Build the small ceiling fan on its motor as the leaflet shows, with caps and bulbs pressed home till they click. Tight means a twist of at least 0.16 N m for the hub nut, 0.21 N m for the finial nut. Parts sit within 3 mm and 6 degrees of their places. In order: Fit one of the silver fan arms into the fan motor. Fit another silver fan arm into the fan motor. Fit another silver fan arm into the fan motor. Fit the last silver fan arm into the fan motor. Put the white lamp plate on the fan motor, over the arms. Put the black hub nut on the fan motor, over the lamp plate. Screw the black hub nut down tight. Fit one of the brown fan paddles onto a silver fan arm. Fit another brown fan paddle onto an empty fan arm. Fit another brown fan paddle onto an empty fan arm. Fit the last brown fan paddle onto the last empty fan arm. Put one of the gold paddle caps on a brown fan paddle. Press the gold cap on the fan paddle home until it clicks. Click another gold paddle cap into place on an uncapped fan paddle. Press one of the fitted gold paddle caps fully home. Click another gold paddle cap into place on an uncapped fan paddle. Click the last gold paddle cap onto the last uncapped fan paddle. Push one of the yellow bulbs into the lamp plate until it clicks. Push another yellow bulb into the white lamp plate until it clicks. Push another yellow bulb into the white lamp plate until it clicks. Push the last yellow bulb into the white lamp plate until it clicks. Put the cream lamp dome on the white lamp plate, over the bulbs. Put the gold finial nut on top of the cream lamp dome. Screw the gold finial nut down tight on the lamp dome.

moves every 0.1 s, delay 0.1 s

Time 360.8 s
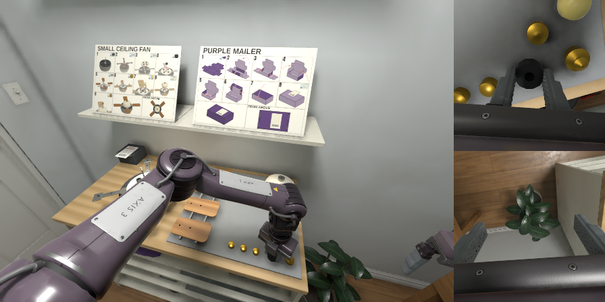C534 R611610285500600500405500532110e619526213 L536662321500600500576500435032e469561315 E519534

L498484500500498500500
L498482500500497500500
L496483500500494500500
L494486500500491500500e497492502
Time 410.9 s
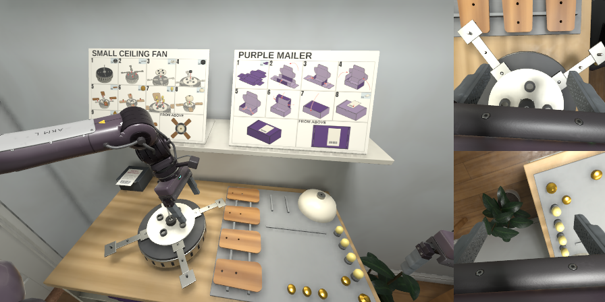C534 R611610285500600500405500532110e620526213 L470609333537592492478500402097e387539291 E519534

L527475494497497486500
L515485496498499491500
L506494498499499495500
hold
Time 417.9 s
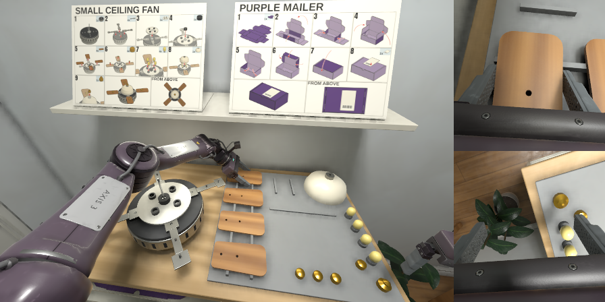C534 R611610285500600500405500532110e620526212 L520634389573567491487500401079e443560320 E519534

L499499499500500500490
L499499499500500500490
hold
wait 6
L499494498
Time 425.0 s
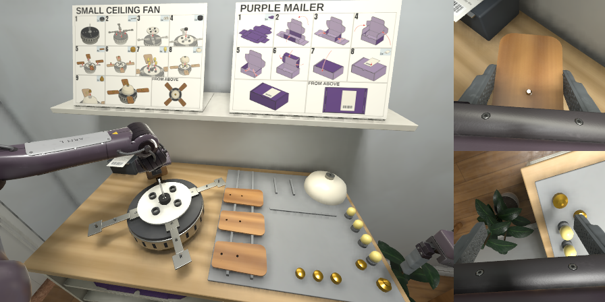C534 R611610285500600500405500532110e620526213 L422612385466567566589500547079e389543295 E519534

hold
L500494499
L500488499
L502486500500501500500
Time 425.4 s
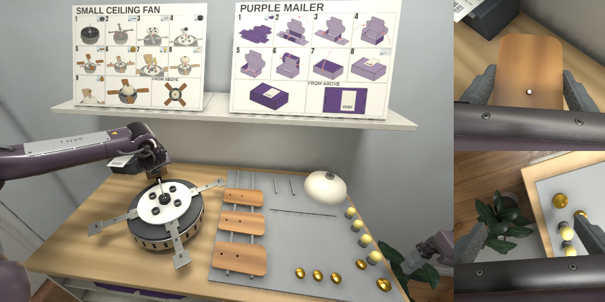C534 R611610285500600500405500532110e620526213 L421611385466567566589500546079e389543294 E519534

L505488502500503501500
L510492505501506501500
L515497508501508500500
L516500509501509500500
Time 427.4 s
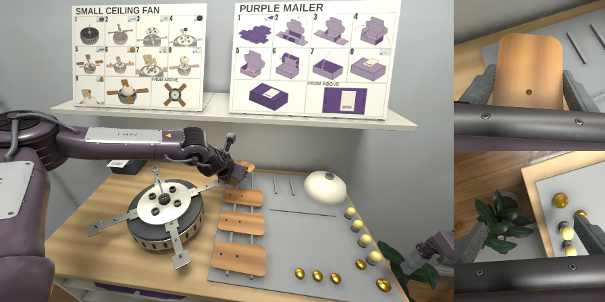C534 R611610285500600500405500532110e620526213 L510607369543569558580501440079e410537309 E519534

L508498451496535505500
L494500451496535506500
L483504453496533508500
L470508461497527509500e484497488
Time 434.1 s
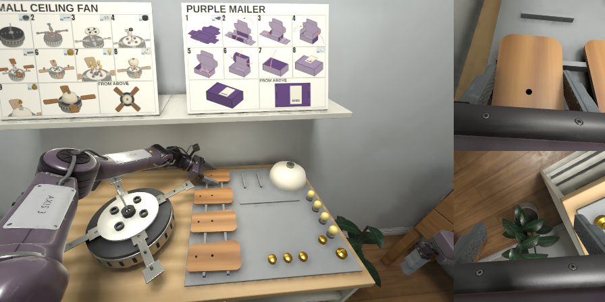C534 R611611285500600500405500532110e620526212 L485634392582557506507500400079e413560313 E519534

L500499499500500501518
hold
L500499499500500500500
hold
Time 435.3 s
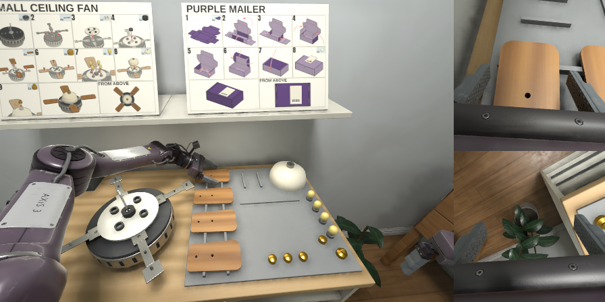C534 R611611285500600500405500532110e620526212 L485630392582557506508500400097e412557312 E519534

L510487492500497499500
L517487488500496499500
L524487483501495498500
L534487476501492498500
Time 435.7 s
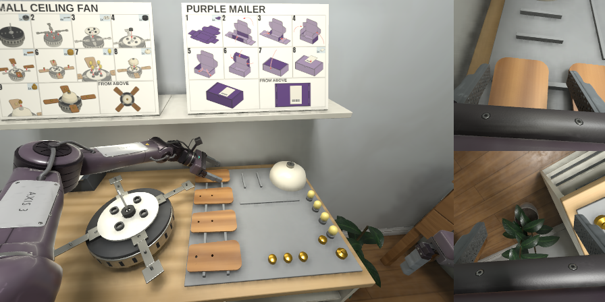C534 R611611285500600500405500532110e620526212 L490624389582556509511500401097e408553310 E519534

L542487469500490498500
L542485461500493499500
L534486452500497501500
L514485445499503506500e490484491
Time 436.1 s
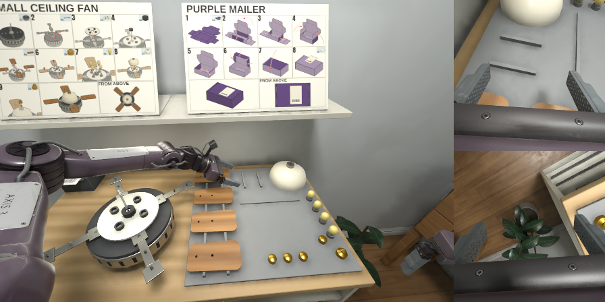C534 R611611285500600500405500532110e620526213 L507618376582554519523500403097e403551307 E519534

L495485440498511512500
L477486440498517516500
L468488443498520518500
L473493450499519520500
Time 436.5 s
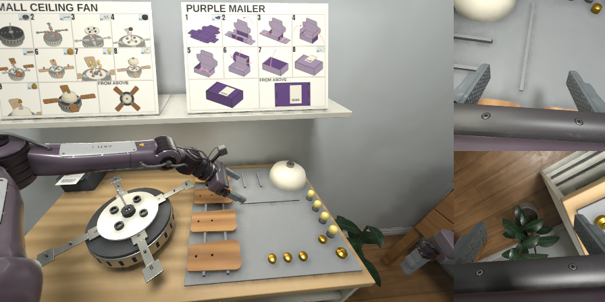C534 R611610285500600500405500532110e620526213 L507612351574567508510501401097e396543301 E519534

L484499460500515521500
L496503476500509518500
L505504490500504512500
L505503497500502506500
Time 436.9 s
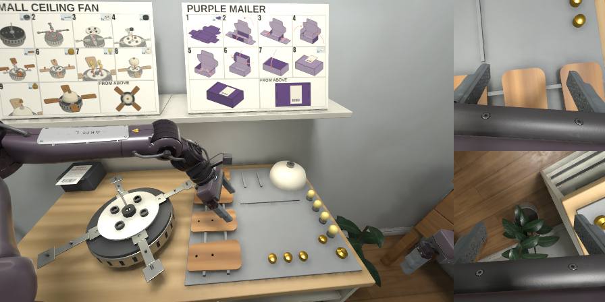C534 R611610285500600500405500532110e620526213 L500611334552585494488501401097e399535301 E519534

hold
hold
L498499499
hold
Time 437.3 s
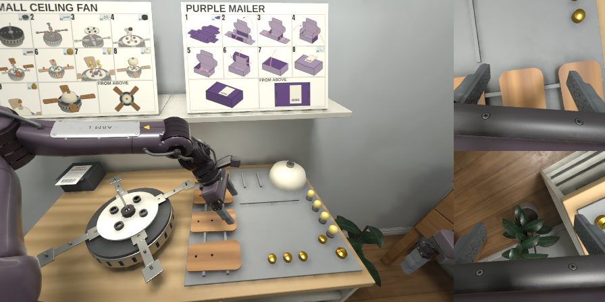C534 R611610285500600500405500532110e620526213 L501612333548588493487500401097e402533303 E519534

hold
hold
L499500500
hold
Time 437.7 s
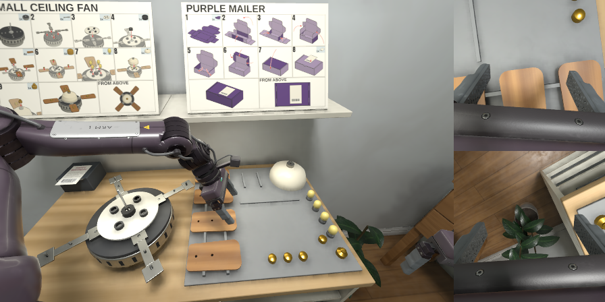C534 R611610285500600500405500532110e620526213 L501612333548588493487500401097e402533303 E519534

hold
hold
B501499505
B502494519
B504489537
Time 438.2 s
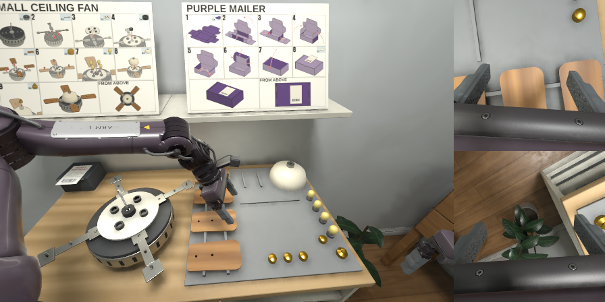C534 R611610285500600500405500532110e620526213 L501612334548588493487500401097e402533303 E519534

B506485550
B507484553
B506486547
B504490533
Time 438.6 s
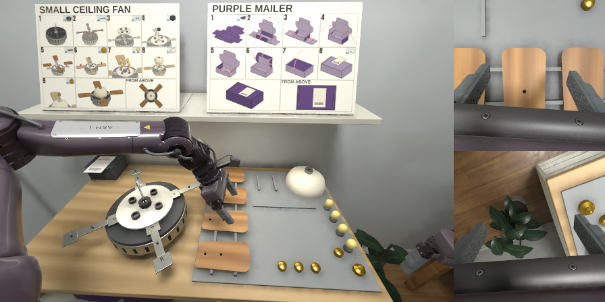C534 R611610285500600500405500532110e620526213 L501612334548588493487500401097e402533303 E519534

B501496514
L498499498
hold
hold
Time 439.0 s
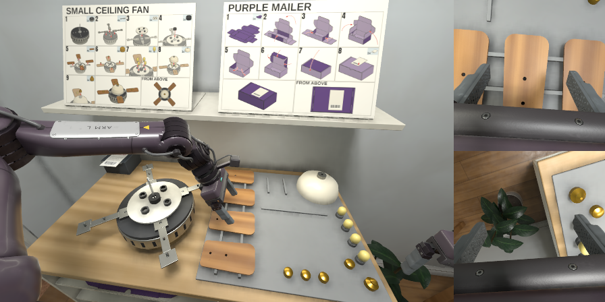C534 R611610285500600500405500532110e619526213 L501612333548588493487500401097e402533303 E519534

hold
hold
hold
hold
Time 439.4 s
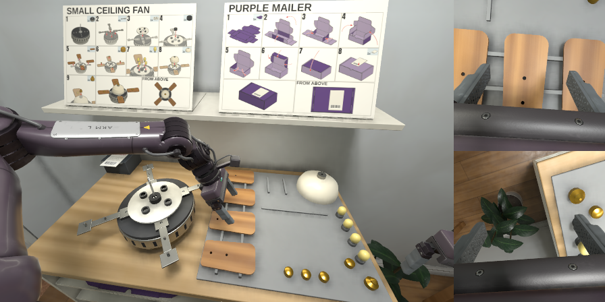C534 R611610285500600500405500532110e620526213 L501612334548588493487500401097e402533303 E519534

L506501501500499498500
L516503504500499496500
L530508508499498492500
L543511513499497488500
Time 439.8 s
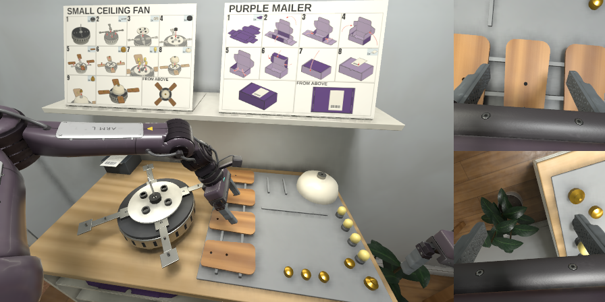C534 R611610285500600500405500532110e620526213 L504613335550586494487500401097e404534305 E519534

L547512519499497487500
L544513526499497487500
L536514538499499488500
L525514548500500490500
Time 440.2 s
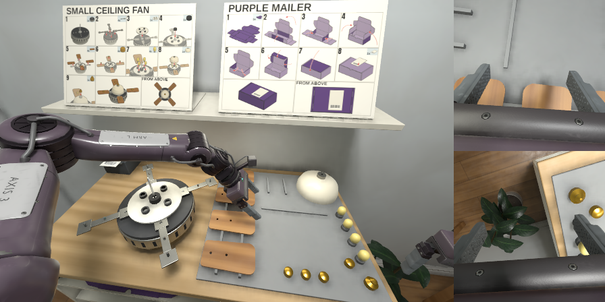C534 R611610285500600500405500532110e620526213 L524618343565576494491500400097e414541312 E519534

L508513554500501493500
L490512556500502495500
L475509554500501496500
L466507551500501498500
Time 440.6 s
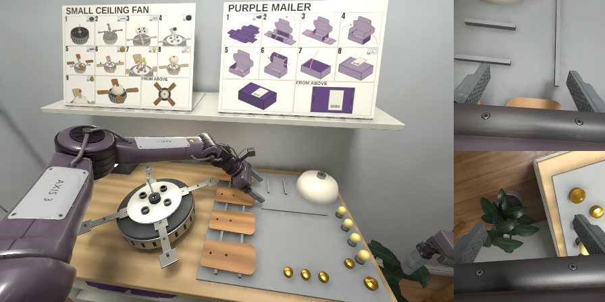C534 R611610285500600500405500532110e619526212 L528625366573568492489499401097e426549317 E519534

L465505545501501499500
L467505537501501500500
L475503525
L485501515
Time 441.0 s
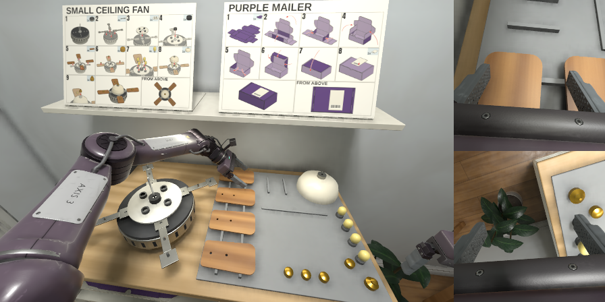C534 R611610285500600500405500532110e620526212 L514628386574567490487500401097e433554319 E519534

L493500506
hold
hold
hold
hold
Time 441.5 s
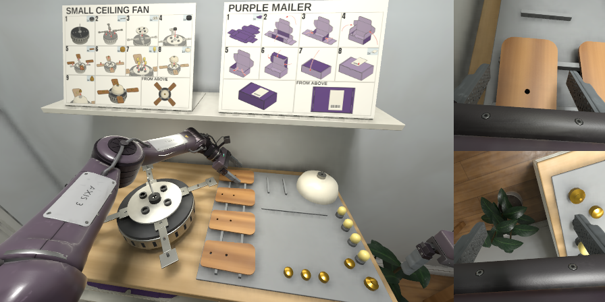C534 R611610285500600500405500532110e620526212 L510628391574567491487500401097e436556319 E519534

hold
L498498498
hold
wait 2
L503504499
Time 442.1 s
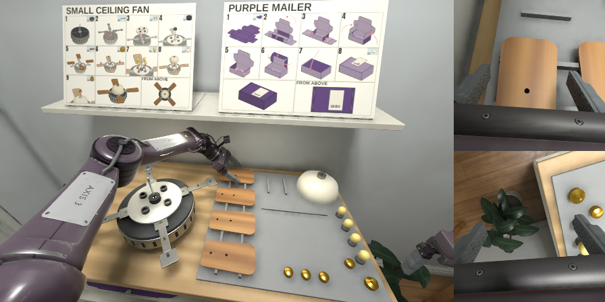C534 R611610285500600500405500532110e620526212 L510628390574567491487500401097e435556319 E519534

L505509499
L504512498
L501512498
L499508498
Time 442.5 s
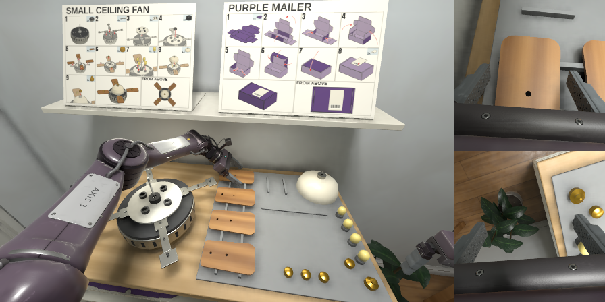C534 R611610285500600500405500532110e620526212 L511632391574567491487500401097e438558319 E519534

hold
hold
hold
L499499499500500500460
L499499499500500500460
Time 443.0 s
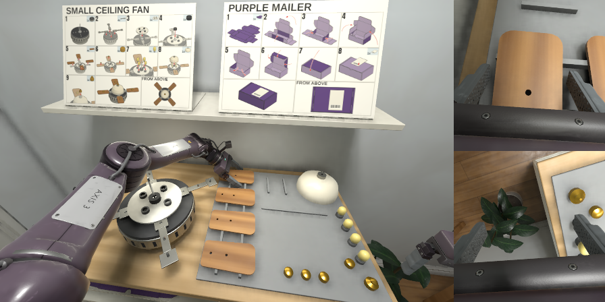C534 R611610285500600500405500532110e620526212 L511634390574567491487500401097e438560319 E519534

L500499498500500500460
hold
hold
L499499498500500500460
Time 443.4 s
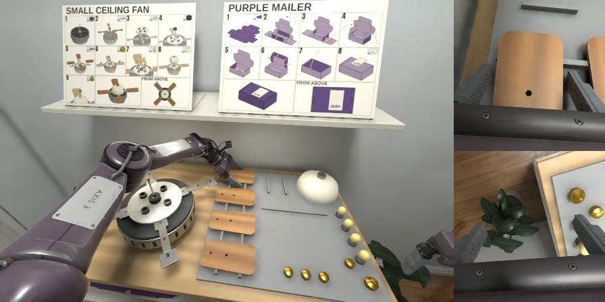C534 R611610285500600500405500532110e620526212 L511634390574567491487500401087e439560319 E519534

L499499499500500500490
L498499499500500500490
L499499498500500499490
hold
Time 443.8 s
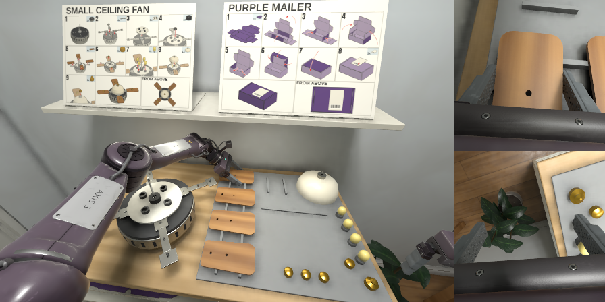C534 R611610285500600500405500532110e620526212 L511634391574567491487500401079e439560319 E519534

L499499498500500500500
hold
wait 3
L499493498
L498488499
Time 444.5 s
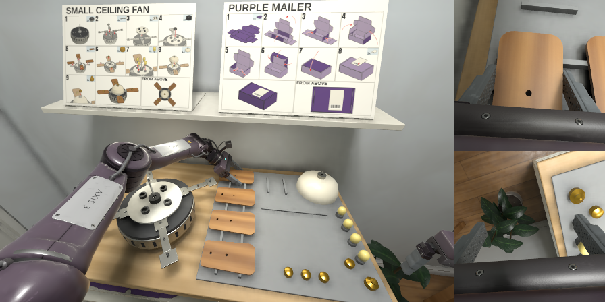C534 R611610285500600500405500532110e620526212 L511634391574567491487500401079e439560319 E519534

L494487501500497500500
L490490502500495500500
L487493503500493499500
L484495505500490499500
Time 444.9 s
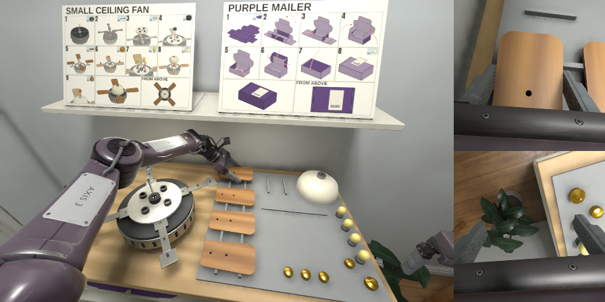C534 R611610285500600500405500532110e620526212 L509629391574567494491500400079e434557319 E519534

L480496507500488499500
L476495509500486499500
L466494512500479499500
L455492515501472499500
